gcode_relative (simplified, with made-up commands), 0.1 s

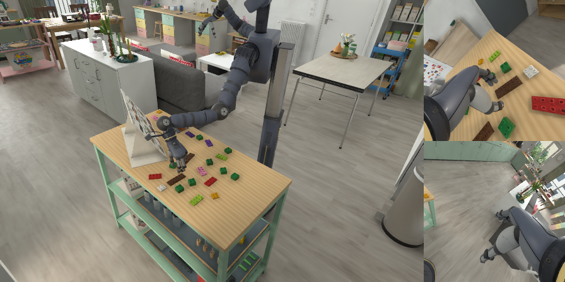R 461 -167 464, 0 0 -100, 100 0 0, 96, tips 15 -12 123, 21 106 124, 4 106 125, -13 107 122, -28 104 102. L 214 769 62, 0 0 -100, 90 -44 0, 48, tips 15 -16 125, 24 -78 125, 6 -78 125, -10 -40 66, -21 -39 60. Base. Camera -295 1599 893, 30 -76 -57, -92 -38 3

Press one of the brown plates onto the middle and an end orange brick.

T2 G91 G1 X-2.5 Y6.2 Z-1.4 A-0.1 B-0.1 C0.6 S47.2
